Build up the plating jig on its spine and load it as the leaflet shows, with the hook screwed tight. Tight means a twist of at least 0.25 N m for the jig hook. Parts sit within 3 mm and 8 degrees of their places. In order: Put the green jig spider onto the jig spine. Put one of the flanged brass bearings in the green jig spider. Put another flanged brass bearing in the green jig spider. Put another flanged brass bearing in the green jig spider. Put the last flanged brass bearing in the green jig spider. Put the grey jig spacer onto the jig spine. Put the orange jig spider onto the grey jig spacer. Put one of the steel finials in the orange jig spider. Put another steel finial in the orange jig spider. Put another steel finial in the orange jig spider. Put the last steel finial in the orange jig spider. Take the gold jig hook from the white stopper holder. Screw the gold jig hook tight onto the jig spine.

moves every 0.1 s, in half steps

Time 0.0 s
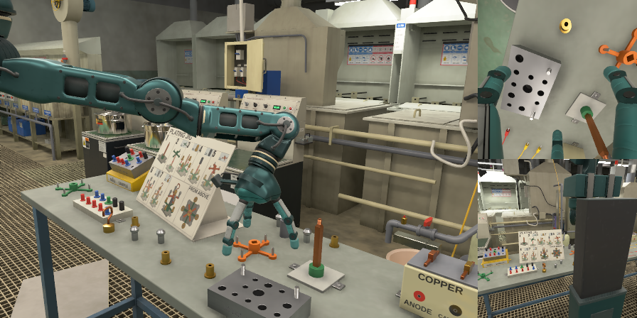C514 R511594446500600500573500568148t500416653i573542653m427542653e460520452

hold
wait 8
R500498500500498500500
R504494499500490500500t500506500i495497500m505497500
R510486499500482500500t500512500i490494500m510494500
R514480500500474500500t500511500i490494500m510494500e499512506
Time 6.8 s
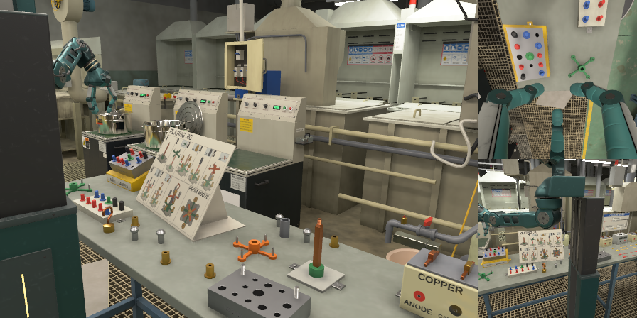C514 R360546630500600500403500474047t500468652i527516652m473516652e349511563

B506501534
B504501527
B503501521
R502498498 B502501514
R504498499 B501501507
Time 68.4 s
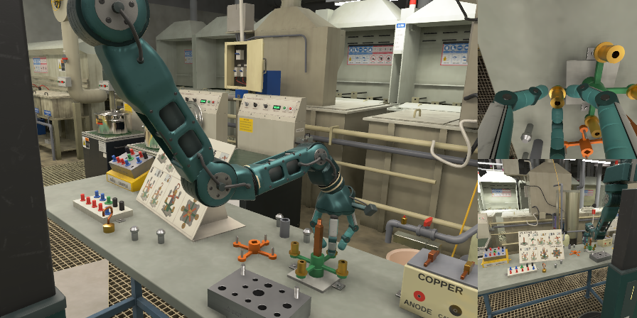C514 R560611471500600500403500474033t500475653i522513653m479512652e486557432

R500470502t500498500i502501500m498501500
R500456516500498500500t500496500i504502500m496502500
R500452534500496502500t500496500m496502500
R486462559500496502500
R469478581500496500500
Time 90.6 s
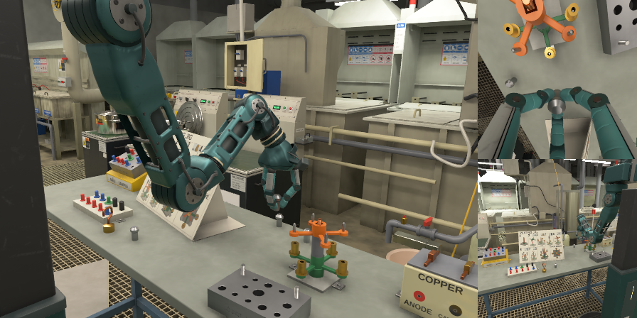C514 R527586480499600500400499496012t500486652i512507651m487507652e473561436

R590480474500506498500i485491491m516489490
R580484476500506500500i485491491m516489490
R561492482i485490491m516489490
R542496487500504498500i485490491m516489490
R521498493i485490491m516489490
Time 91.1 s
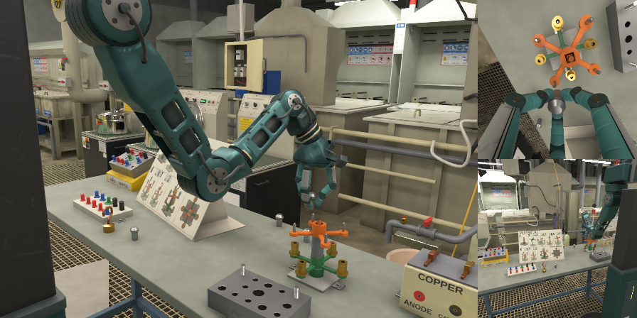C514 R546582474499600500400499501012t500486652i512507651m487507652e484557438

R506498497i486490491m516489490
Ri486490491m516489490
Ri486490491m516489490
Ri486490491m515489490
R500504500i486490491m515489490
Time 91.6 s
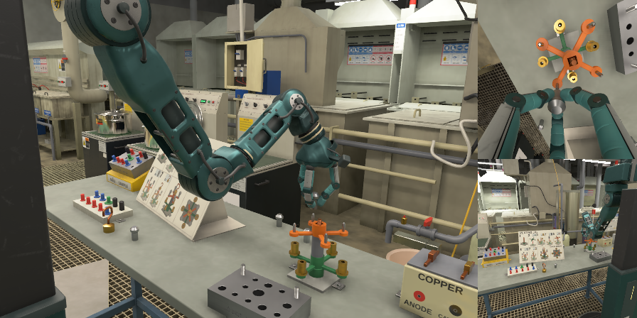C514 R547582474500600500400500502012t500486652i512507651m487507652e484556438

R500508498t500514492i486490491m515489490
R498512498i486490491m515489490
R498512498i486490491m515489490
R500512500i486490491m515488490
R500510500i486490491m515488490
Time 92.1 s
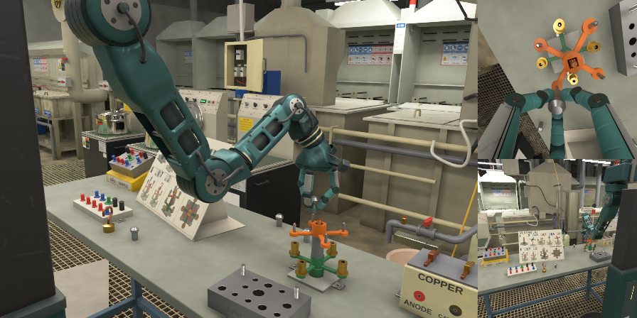C514 R547585474500600500400500501012t500486652i512507651m487507652e483557437

R500510500i486490491m515488490
R500512500i486490491m515488490
R500512500i486490491m515488490
R500510500i486490491m515488490
R500510500i486490491m515488490
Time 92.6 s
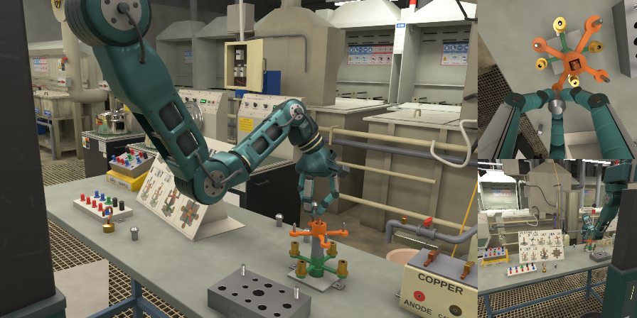C514 R547588474500600500400500502012t500486652i512507651m487507652e483558436

R500512500i486490491m515488490
R500512500i486490491m515488490
R500510500i486490491m515488490
R500508500i486490491m515488490
Ri486490491m515488490
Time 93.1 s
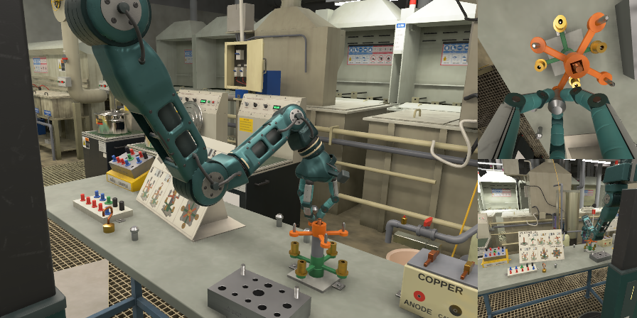C514 R547591474500600500400500502012t500486651i512507651m487507652e482558436

Ri486490491m515488490
Ri486490491m515488490
Ri486490491m515488490
Rt500507497i493495496m508494495
Rt500499500i499500500m501500500
Ri501500500m499500500
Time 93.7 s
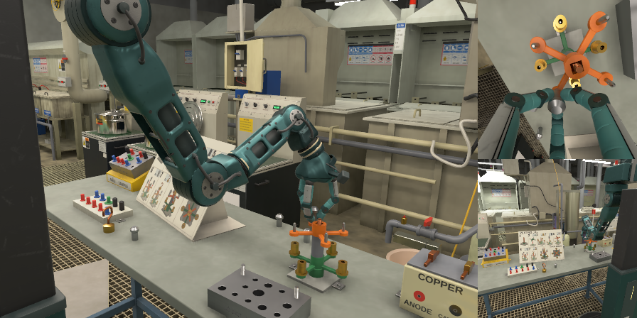C514 R547591474500600500400500502014t500485652i513507652m486508652e482558436

Rt500499500i501501500m499501500
Rt500499499i502501499m499501499
Rt500498500i502501500m498501500
Rt500491500i508504500m493504500
Rt500490501i508505501m492505501
Ri507504501
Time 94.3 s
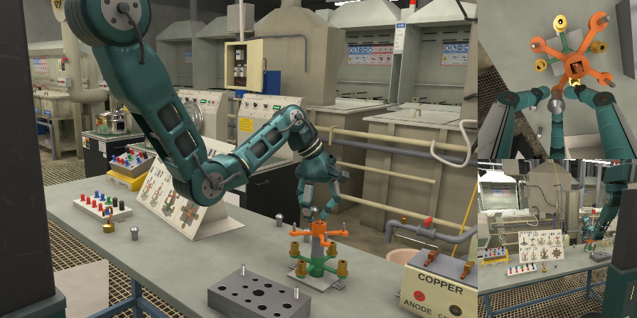C514 R547591474500600500400500502030t500476652i519511652m480512652e482558436

hold
hold
Ri501501500
R500492500
R500478500498500500500
R499460504
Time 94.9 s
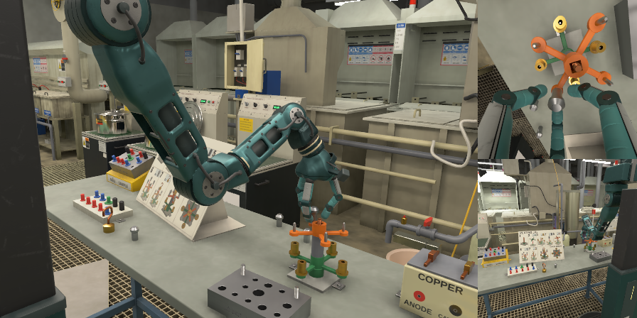C514 R547589474500600500400500502037t500473653i523513652m477513653e482558436

R499444510
R502446531
R504464559
R507490584
R510512596
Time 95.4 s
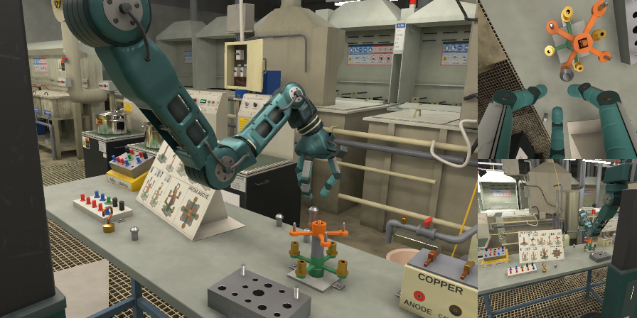C514 R548579485500600499400500502037t500473653i523514652m477513653e487552445

R510528594
R509534584
R507530568
R506524549
R504514529
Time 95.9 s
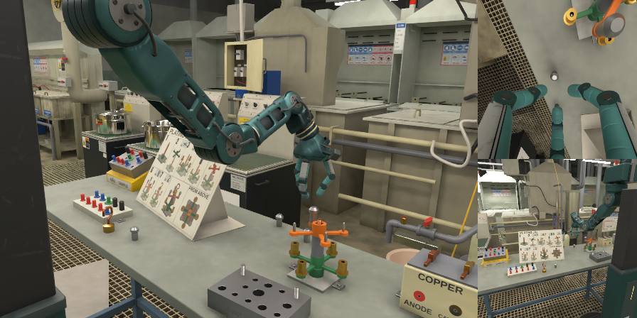C514 R550587505500600499400500502037t500473653i523514652m477513653e490542457

R500506514
hold
hold
hold
R502504498
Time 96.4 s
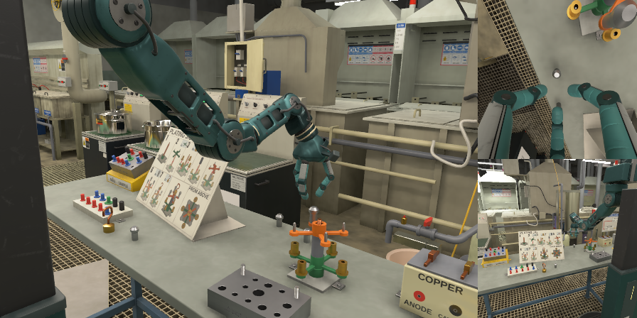C514 R550587507500600499400500502037t500473653i523514652m477513653e490542458

R502518498e500516498
R500534500e500534498
R498548500e498546500
R500554502e498546498
R500552500e500544498
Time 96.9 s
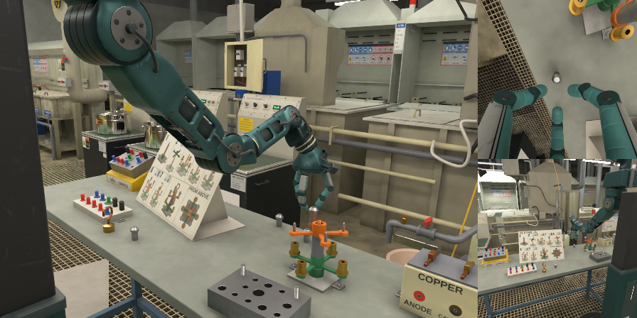C514 R550597506500600499400500502037t500473653i523514652m477513653e490550457

R500544500e500542500
R500538500e500542500
R500536500e500542500
R500526500e502540500
hold
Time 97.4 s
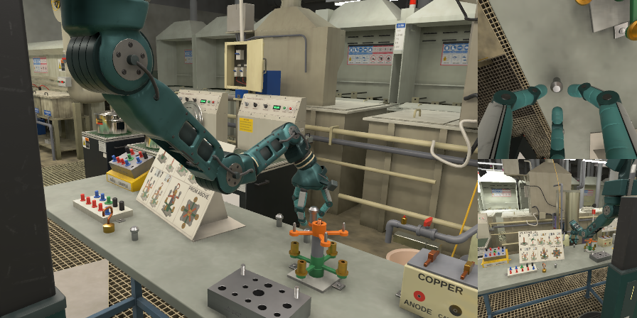C514 R550607506500600499400500502037t500473653i523514652m477513653e490561458

hold
hold
hold
hold
R500520500
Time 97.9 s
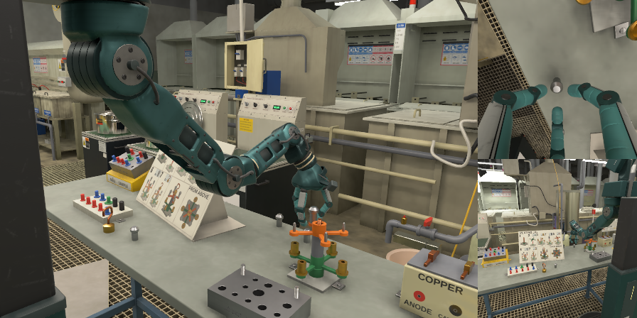C514 R550607506500600499400500502037t500473653i523514652m477513653e490561458

R502538498502500500500
R500550498
R500552500t500503500i498499500m503498500
R500544500t500509500i493496500m508496500
R500530500t500512500i490494500m511494500
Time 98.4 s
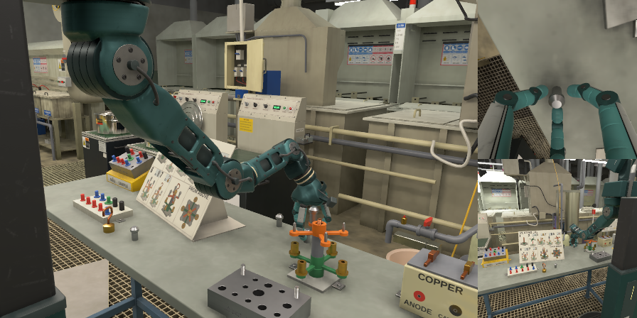C514 R550619506500600500400500502031t500477653i521512652m480512653e490563456

R500516500t500512500i490494500m511494500
Rt500506500i495497500m505497500
Rt500500499i495497500m501500500
Rt500506497i493496496m508495495
R500498500t500512494i487492492m515491491
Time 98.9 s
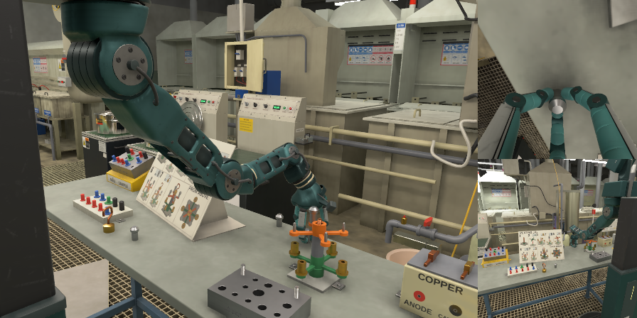C514 R550621506500600500400500502014t500485653i513508653m487508653e489563456

R502486500
R502468500
R509448491
R519432480
R528422467t500513494i486492492m516490491
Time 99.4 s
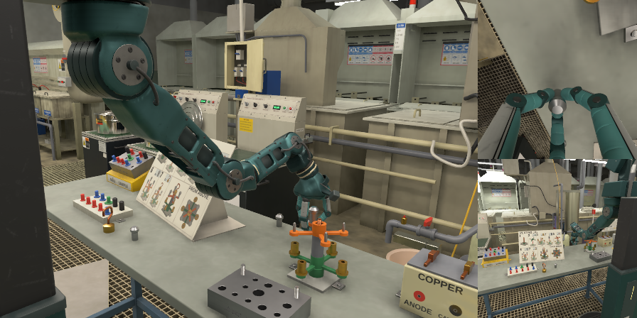C514 R552611504500600500400500502012t500486652i513507652m488507653e491563456

R536418456498498500500t500514493i484491490m518489489
R535422446t500516492i482490489m519488488
R533428436
R526438425
R517448414i482489488
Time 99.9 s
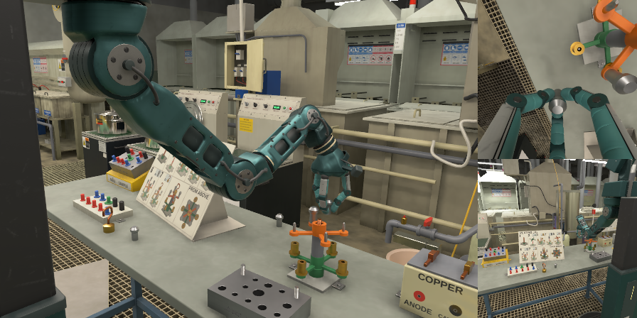C514 R561591490501600500400501501011t500487652i513507652m488507652e497562451

R510458407500502502500
R506466406
R502476411
R500482421
R502488440
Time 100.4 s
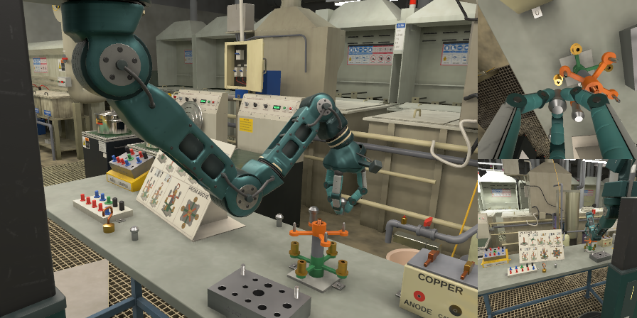C514 R562583466500600500400500501011t500487652i513507652m488507653e500566440

R501494458
R501498478500502500500
hold
hold
hold
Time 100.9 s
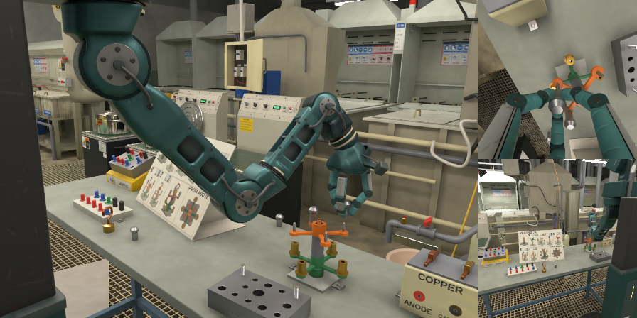C514 R562582460500600500400500502011t500487652i513507652m488507653e500567437

R500502500498500500500
R500506500
R500510500
R500512500
R500512500
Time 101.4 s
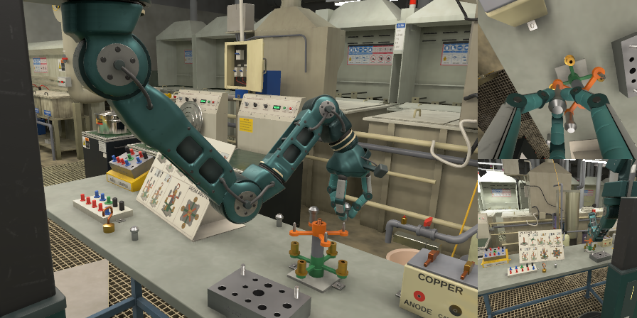C514 R562584460500600499400500502011t500487652i513507652m488507653e499568437

R500510500
R500510500
R500512500
R500512500t500515492m518488488
R500510500m518488488
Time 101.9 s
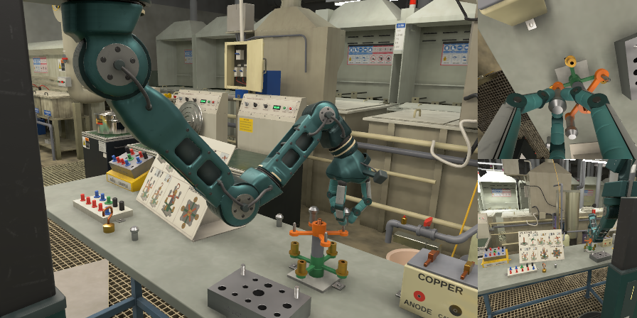C514 R563587460500600499400500502011t500487652i513507652m488507652e498569436

R500510500m518488488
R500512502i483489489m518488488
R498512502i483489489m518488488
R500510502i483489489m518488488
R500510500i483489489m518488488
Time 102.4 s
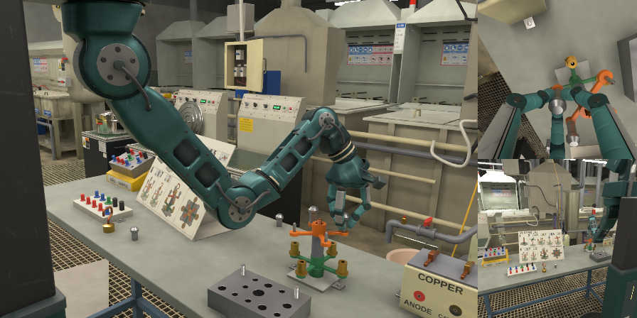C514 R563591461500600499400500502011t500487652i513507652m488507652e497570435

Ri483489489m518488488
Ri483489489m518488488
R500500500i483489489m518488488
Ri483489489m518488488
Rt500513493i485490490m516489490
Rt500506498i493496497m507495497
Rt500499500i501500500m499500500
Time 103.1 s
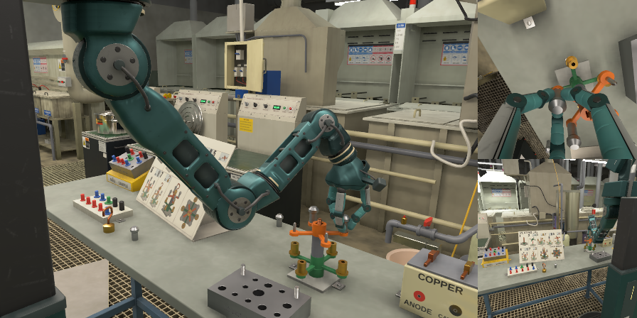C514 R563591461500600499400500502012t500486653i513507652m488507653e496570435

Rt500499500
Rt500498499i501501499m499501499
Rt500498499i501501499m498501499
Rt500496500i504502500m496502500
Rt500491500i509505500m491505500
Rt500490500m491505500
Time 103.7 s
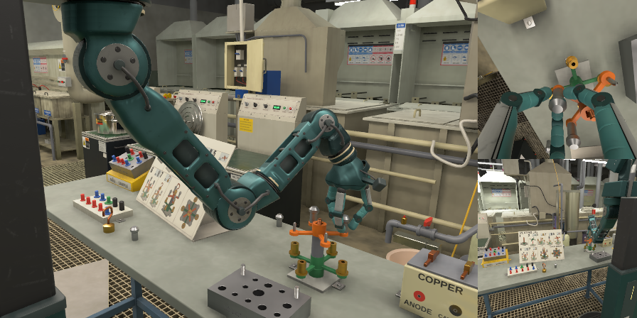C514 R563591461500600499400500502025t500480652i518511652m482510652e496570435

Rt500493500
hold
hold
hold
R500486500500500502500
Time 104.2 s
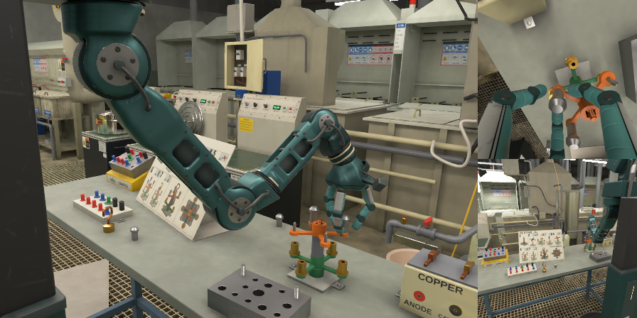C514 R562591461500600499400500502038t500473652i524514652m476514652e496570435

R500470500
R499450508502498500500
R495440520502494500500
R490450547500486500500
R484474577498478500500
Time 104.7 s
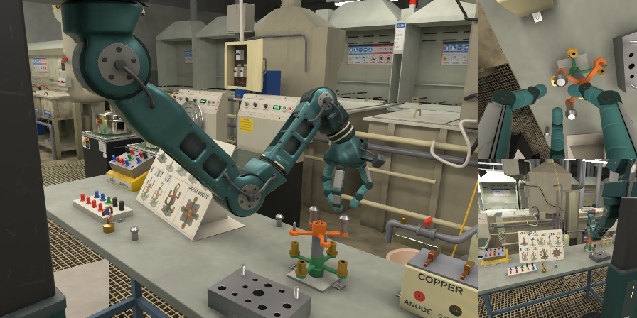C514 R561579467500600500400500495038t500473652i524514652m476514652e501565440

R477498598500474500500
R474514606500470500500
R470530605500470500500
R465538600500470500500
R461542596502470500500
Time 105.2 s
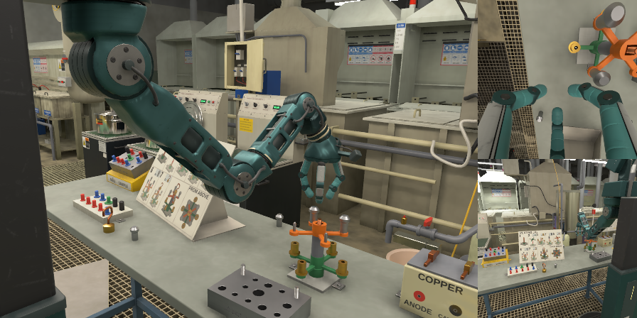C514 R553585494500600499405499469038t500473652i524514652m476514652e496562451

R458544593502472500500
R456548591502472500500
R454550591502472500500
R454550589502472500500
R456548587502472498500
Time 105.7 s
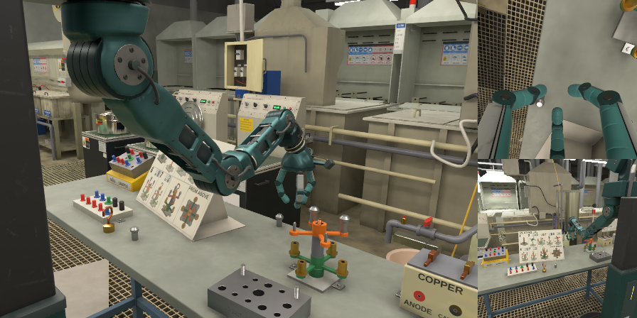C514 R541598518499600499416499446038t500473652i524514652m476514652e489561459

R457546581502474498500
R462542574502476500500
R470532559502482500500
R481522540502488500500
R489512521502494498500
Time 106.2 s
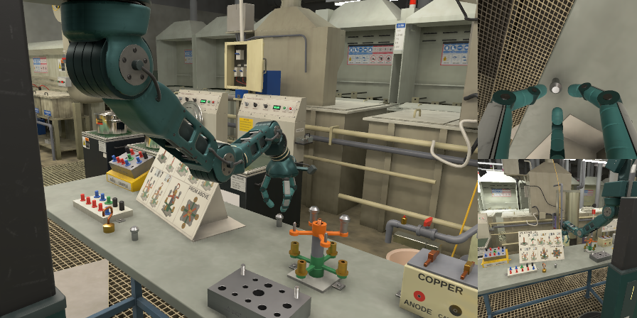C514 R533607534499600499427499432038t500473652i524514652m476514652e486557466

R497504508
hold
hold
R502516498
R502536498
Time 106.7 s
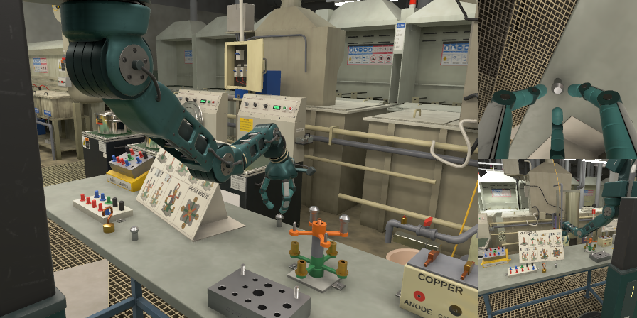C514 R533610534500600500427500432038t500473652i524514652m476514652e485557466

R500550498
R500550498t500503500i498499500m502499500
R500542498t500508500i494496500m507496500
R500530500t500512500i491495500m510494500
R500516500t500512500i490494500m510494500
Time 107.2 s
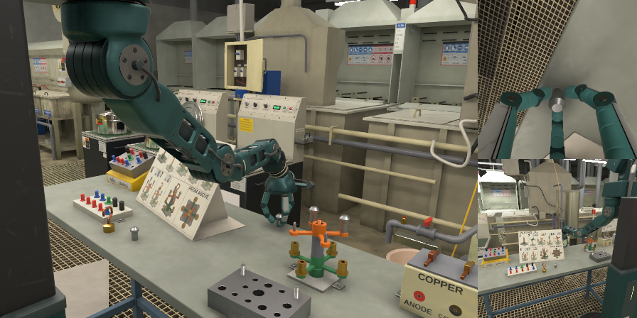C514 R533620534500600500427500432022t500482653i517510652m483510653e485557466

Rt500505500i491495500
Rt500500499i496498500m505497500
Rt500503498i497498498m504498498
R500498500t500510496i490494494m511494494
R502488500t500515493i483490489m517490488
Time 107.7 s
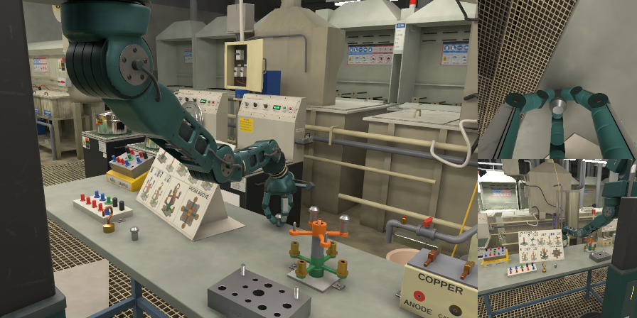C514 R533620534500600500427500432012t500487652i513508652m487508653e485557466

R502472498502500500500t500515493i482489488m519489487
R508456487502502500500
R516448474500508500500i483490489m519489488
R528442459500514500500
R535444448500516502500i483491490
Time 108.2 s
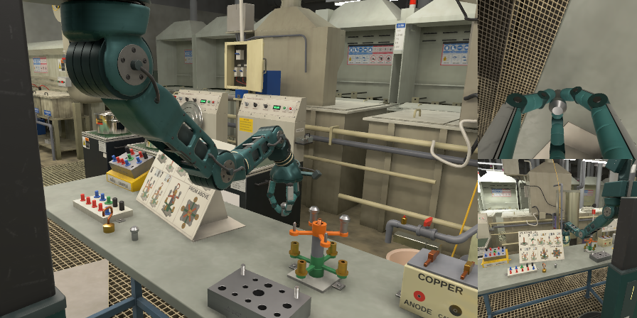C514 R537608527500600501422501437011t500488652i512507651m487508652e486560463

R535452446500516502500
R533460452498514500500
R525470463498512500500
R516480474498508500500
R508490487
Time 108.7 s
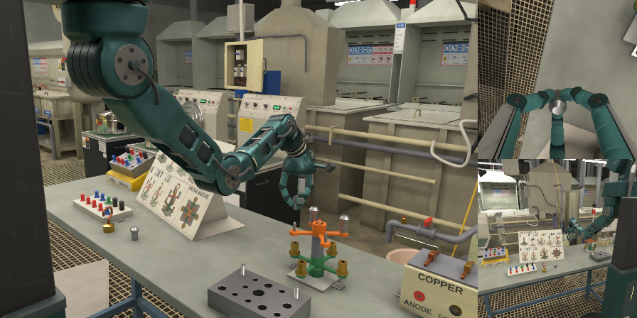C514 R544599517500600501416500446011t500488652i512507651m487508652e489561459

hold
Ri483492490m519490488
Ri483492490m519490488
R500498500i483492490m519490488 B499500500
Rt500514492i483492490m520490488 B491500500
Ri483492490m520490488 B477500499
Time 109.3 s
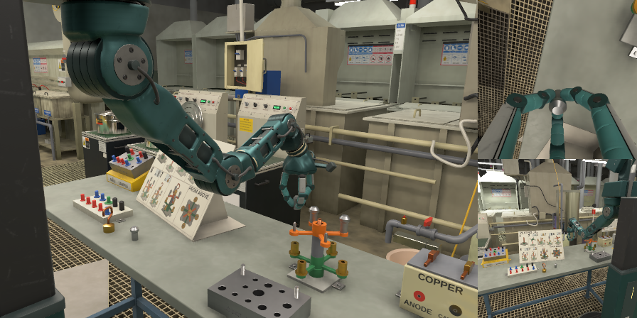C514 R544600517500600500416500446011t500488652i512507651m487508652e489561458

Ri483492490m519490488 B461500498
Ri483492490m519491489 B450500498
Ri483493490m519491489 B445500498
Ri483493490m519491488 B447500498
Ri482493490m520491488 B456500498
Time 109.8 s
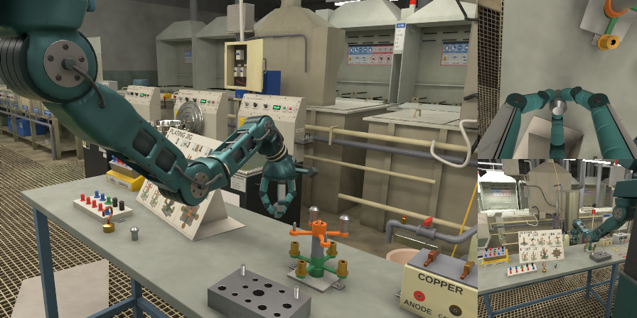C514 R526599497500600500416501446011t500488651i512507651m487508652e472561440

R505506505i482493490m520491488 B469500499
Ri482493490m520491488 B486500499
Ri482493490m520491488
Ri482493490m520491488
Ri482494490m520491488
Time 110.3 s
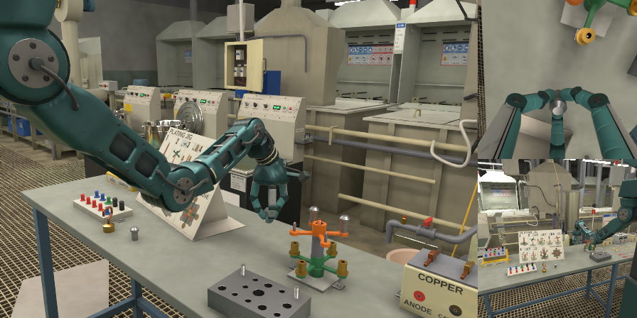C514 R522600492500600500416500446011t500488651i512507651m487508652e466561434

Ri482494490m520491488
Ri482494490m520491488
Ri482494490m520491488
Ri482494490m520491488
Ri482494490m520491488
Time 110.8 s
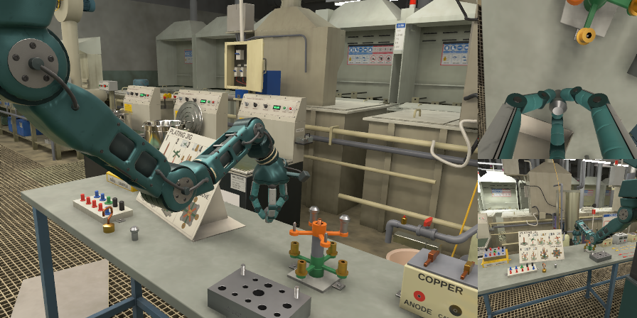C514 R522599492500600500416500446011t500488651i512507651m487508652e466561434

Rt500514492i482495490m520492488
Ri482495490m520492488
R501494494500502500500i482495490m520492488
R506486483500504500500i482495490m521492488
R514474468500508500500i482495490m521492488
